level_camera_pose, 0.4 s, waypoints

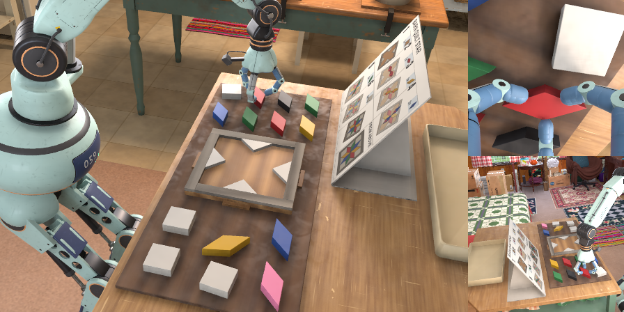R 92 725 1206, 0 100 0, 36 0 93, 41, tips 0 -31 133, 24 13 132, -24 14 132. Base. Camera 750, 2 62 79, 100 -4 0
R523681551500600500536500593041t500500500i500500500m500500500 B500500500

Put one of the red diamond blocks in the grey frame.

R523677551500600500536500593026t500503499i493498497m507496496
